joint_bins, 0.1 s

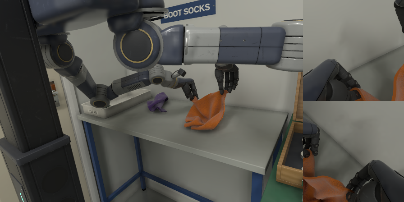R joints 58 84 -88 104 61 -65 43, 529 -213 157, 0 0 -100, 99 14 0, 1, tips 15 35 125, 22 51 126, 4 52 126, -13 47 122, -27 49 109. L joints 14 44 -71 91 0 -63 71, 565 -66 99, 30 -32 -90, -95 1 -32, 0, tips 14 -36 126, 21 -50 125, 4 -50 127, -13 -47 122, -27 -49 109. Torso joints 606. Base. Camera -247 -522 384, 71 64 -29, 64 -76 -11

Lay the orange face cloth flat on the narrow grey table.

128 128 128 128 128 128 128 0 128 128 128 128 128 128 128 128 128 128 128 128 128 128 128 128 129 128 128 130 127 127 0 128 128 128 128 128 128 128 128 128 128 128 128 128 128 128 128 128 128 128
